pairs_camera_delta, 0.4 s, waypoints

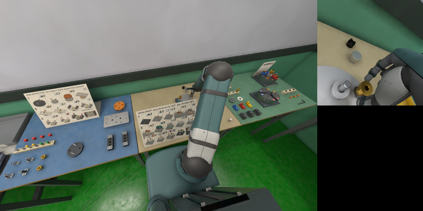R 310 -107 983, -1 60 80, 30 -76 58, 19, tips 12 23 125, 19 69 125, 7 45 69. Base. Camera 818, 0 -60 -80

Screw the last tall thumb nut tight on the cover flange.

position x=+0 y=+0 z=+0 rotation rx=+0.2 ry=-0.3 rz=-0.1 grip=-18 thumb thumb_x=-10 thumb_y=+13 thumb_z=-1 index index_x=+10 index_y=-13 index_z=-2 middle middle_x=+0 middle_y=+0 middle_z=+0 | base forward=+0 left=+0 turn_left=+0.0
